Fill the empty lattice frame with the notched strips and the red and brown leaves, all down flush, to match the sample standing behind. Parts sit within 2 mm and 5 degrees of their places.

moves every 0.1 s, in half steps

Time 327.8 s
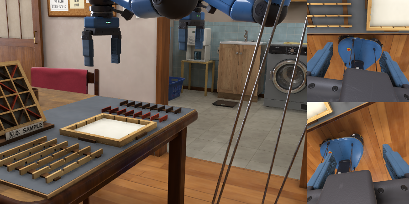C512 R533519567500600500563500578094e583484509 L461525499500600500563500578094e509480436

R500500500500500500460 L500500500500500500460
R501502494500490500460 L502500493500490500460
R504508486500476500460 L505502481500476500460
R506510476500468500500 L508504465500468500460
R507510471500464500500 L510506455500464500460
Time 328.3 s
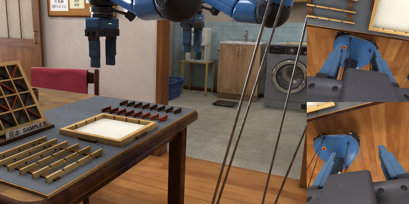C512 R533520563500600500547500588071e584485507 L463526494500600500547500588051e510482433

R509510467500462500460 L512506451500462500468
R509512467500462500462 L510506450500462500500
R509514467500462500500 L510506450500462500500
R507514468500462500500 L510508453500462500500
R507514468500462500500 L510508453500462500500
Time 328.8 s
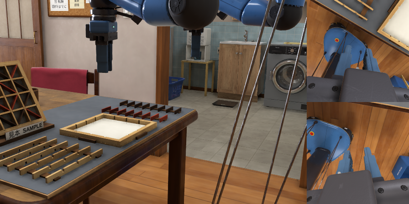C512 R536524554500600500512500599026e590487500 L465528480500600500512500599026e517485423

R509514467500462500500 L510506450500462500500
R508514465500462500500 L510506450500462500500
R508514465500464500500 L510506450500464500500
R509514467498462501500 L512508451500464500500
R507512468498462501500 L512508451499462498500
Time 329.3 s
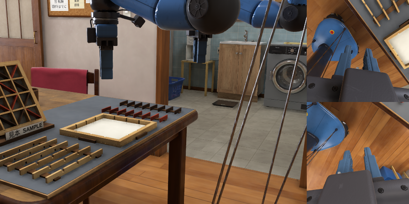C512 R538528545500600500475500597026e596487494 L468530466500600501475499597026e525487413

R509514467500462500500 L510506450497462500500
R509514467500462500500 L509506451498462501500
R509514467500464500500 L510508453500462500500
R509514467500464500500 L512508451500462500500
R509514467500462500500 L510506450500464500500
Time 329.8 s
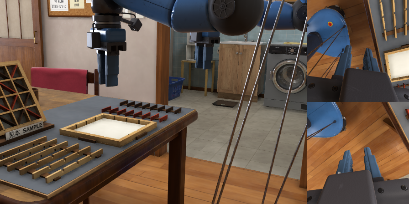C512 R540532535500600500442500581026e602487488 L471532453500600500442500581026e533487406

R507514468500462500500 L510506450500464500500
R507510474500466500500 L508506460498464501500
R505508481500470500500 L505504472498470501500
R502504490500480500500 L503502485500480500500
hold
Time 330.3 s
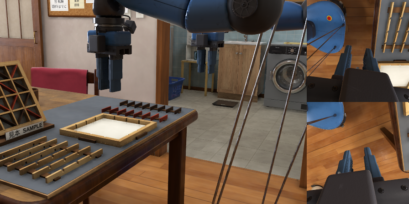C512 R541534530500600501423500563026e607487486 L473533444500600501422499563026e540486402

L500500500
hold
hold
B502498501
B507494504
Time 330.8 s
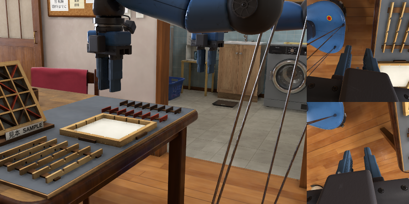C512 R541534530500600501423500563026e607487486 L473533445500600501422499563026e540486402

B513489507
B519484510
R498504507 B525479513
B530475516
B534473519
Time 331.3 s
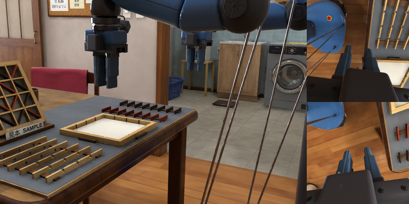C512 R533534545500600500420500559026e602487502 L469533456500600500419500559026e538486416

B536470520
B538469521
B538469521
B537469520
B535470519
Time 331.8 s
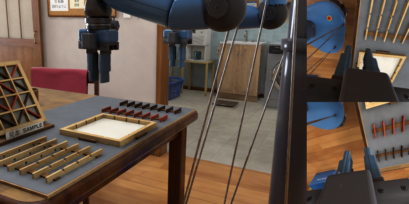C512 R519535568500600500415500553026e591487530 L462533474500600500415500553026e535486439

B533473518
B529477516
B524481513
B518485510
B511490507
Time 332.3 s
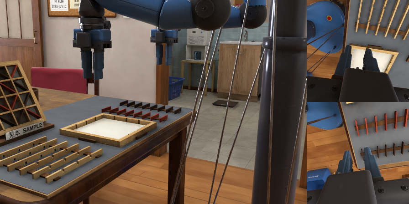C512 R508535582500600500412500548026e581487550 L456533486500600500412500548026e530486455

L503498496500500500500 B505495503
hold
hold
hold
hold
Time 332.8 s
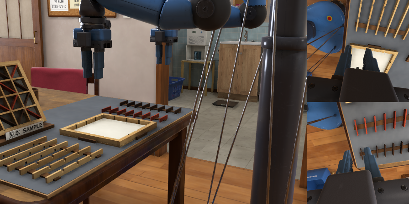C512 R508534582500600500412500548026e581487551 L457533485500600500412500548026e530486457

hold
hold
hold
hold
hold
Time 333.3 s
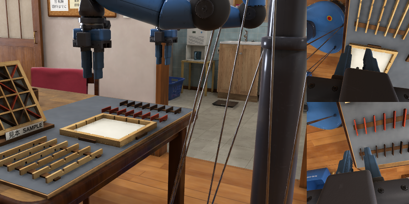C512 R508535583500600500412500548026e581487551 L456533486500600500412500548026e530486457

hold
R500508500e500508500 L500508500e500508500
R500520500e500520500 L500520500e500520500
R500530500e500532500 L500530500e500532500
R500538500e500538500 L500538500e500538500
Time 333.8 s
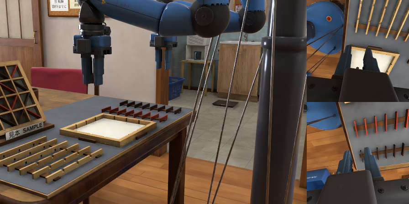C512 R508540582500600500412500548026e581491551 L456538486500600500412500548026e530491457

R500546500e500540500 L500546500e500540500
R500548500e500540500 L500548500e500540500
R500546500e500540500 L500546500e502540499
R500542500e500540500 L500542500e500540500
R500540500e500540500 L500540500e500540500
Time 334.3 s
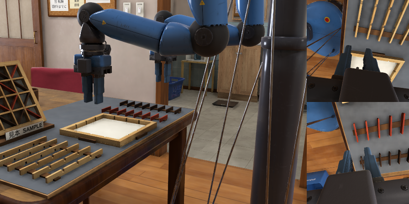C512 R508553582500600500412500548026e581502551 L456551486500600500412500548026e530502457

R500536500e500540500 L500536500e500540500
R500538500e500540500 L500536500e500540500
R500540500e500540500 L500540500e500540500
R500538500e500540500 L500538500e500540500
R500538500e500540500 L500538500e500540500
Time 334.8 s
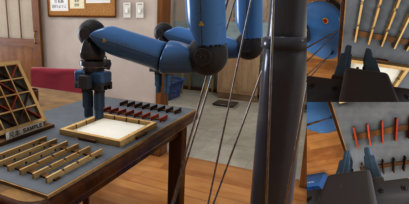C512 R508564582500600500412500548026e581513551 L456562486500600500412500548026e530513457

R500538500e500540500 L500538500e500540500
R500540500e500540500 L500542500e500540500
R500540500e500540500 L500540500e500540500
R500538500e500540500 L500538500e500540500
R500538500e500540500 L500538500e500540500
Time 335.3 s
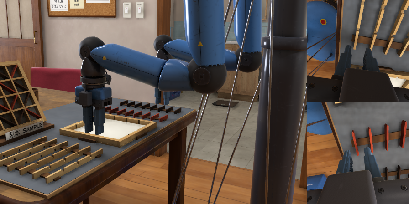C512 R508575582500600500412500548026e581524551 L456574486500600500412500548026e530524457

R500538500e500540500 L500538500e500540500
R500536500e500540500 L500536500e500540500
R500530500e500540500 L500528500e498540501
R502518499e500530500 L500518500e498530501
R502508499 L500508500
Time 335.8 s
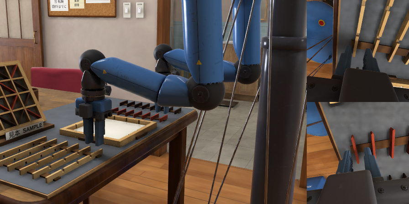C512 R508583582500600500412500548026e581535551 L456581486500600500412500548026e530535457

R500502500
hold
hold
L492506482
L482512460
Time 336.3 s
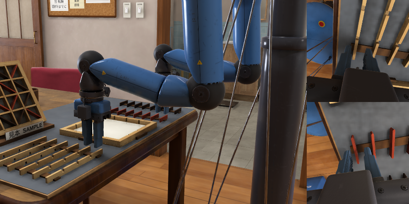C512 R508583582500600500412500548026e581535551 L455582483500600500412500548026e530535457

L473514442
L466514430
L465512424
L466510425
L473514442
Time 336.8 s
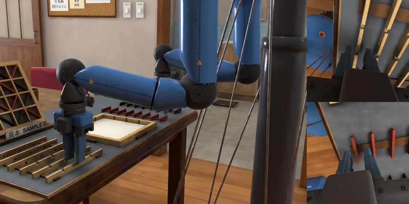C512 R508583582500600500412500548026e581535551 L446586464500600501412500548026e526535461

L484520463
L493520483498498501500
L497514495
L500508500
hold
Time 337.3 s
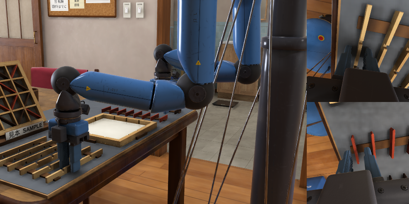C512 R508583582500600500412500548026e581535551 L444590460500600500412500547026e524535461

hold
L500498500500500500474
hold
hold
L500500500
hold
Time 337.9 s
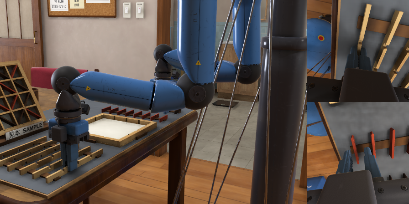C512 R508583582500600500412500548026e581535551 L444590460500600500412500547005e524535461

hold
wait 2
L500480500
L502460504
L508458523
L516468546
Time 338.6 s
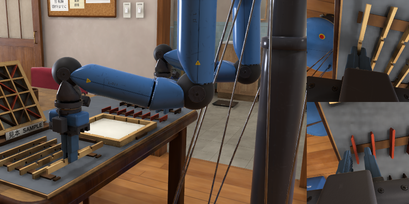C512 R508583582500600500412500548026e581535551 L445583463500600500412500547005e524535461

L524482569
L530494587
L531498593
L532500594
L532500594
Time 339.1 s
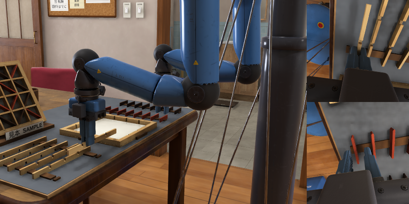C512 R508583582500600500412500548026e581535551 L453581486500600499412500547005e527535458

L532500594
L533500596
L533500596
L532500594
L532500594
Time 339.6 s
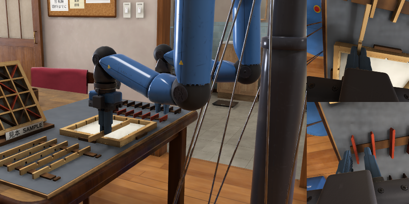C512 R508583582500600500412500548026e581535551 L462581512499600499412500547005e521536459

L530506595
L530510591
L524512572
L513510545
L507506521
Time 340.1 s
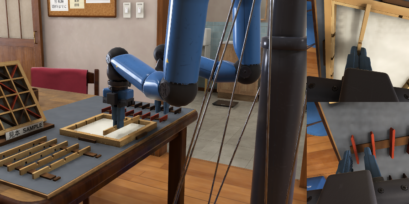C512 R508583583500600500412500548026e581535551 L469583533500600499412500547005e514535468

hold
L498500501
hold
hold
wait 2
L499502498
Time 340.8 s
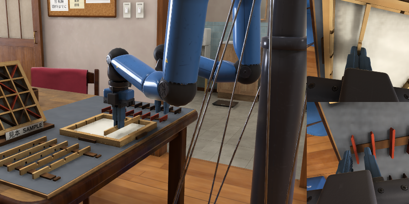C512 R508583582500600500412500548026e581535551 L470584533500600500412500547005e514535468

L499508498
L502514499
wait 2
L500500500
hold
L500500500
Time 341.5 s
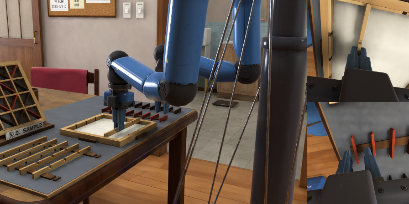C512 R508583582500600500412500548026e581535551 L470586533500600500412500547005e514535468

L500506500
L500512500
L500514500
L500512500
hold
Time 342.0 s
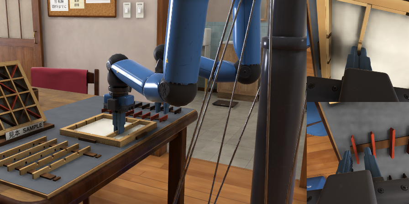C512 R508583582500600500412500548026e581535551 L470588533500600500412500547005e514535468

hold
L500502500500500500521
hold
hold
hold
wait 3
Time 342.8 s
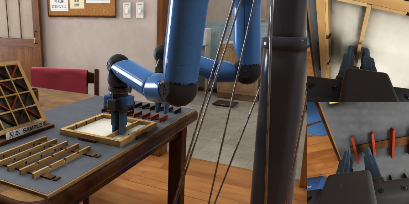C512 R508583582500600500412500548026e581535551 L470589533500600500412500547025e514535468

hold
hold
hold
L500482500
L498464496
L491462480
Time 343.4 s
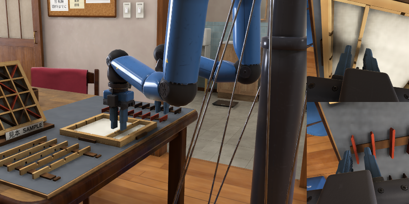C512 R508583582500600500412500548026e581535551 L469584533500600500412500547026e514535468

L480470461
L470484441
L464494426
L461498421500500500500
L460500419
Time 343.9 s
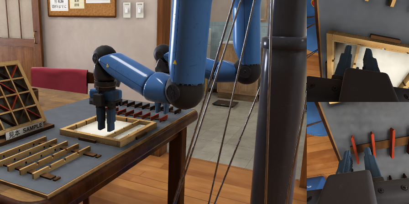C512 R508583582500600500412500548026e581535551 L460580514500600501412500547026e518536462

L459502422
L459502422
L458502420
L462502423
L470506441
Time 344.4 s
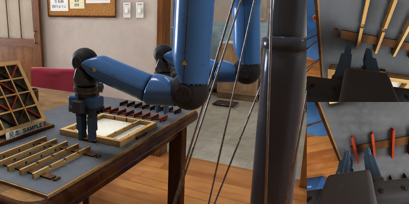C512 R508583582500600500412500548026e581535551 L449581493500600501412500547026e521536460

L481510462
L490506482
L497502495
hold
hold
L491504484
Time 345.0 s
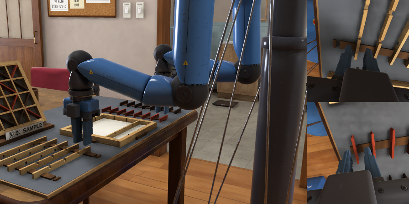C512 R508583582500600500412500548026e581535551 L447582489500600500412500547026e520536460

L481508462
L472510445
L464510435
L461508430
L464508431
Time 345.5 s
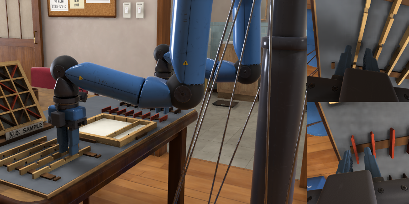C512 R508583582500600500412500548026e581535551 L440585476500600501412500547026e517536461

L473514447
L482520467
L491520484
L497514495
hold
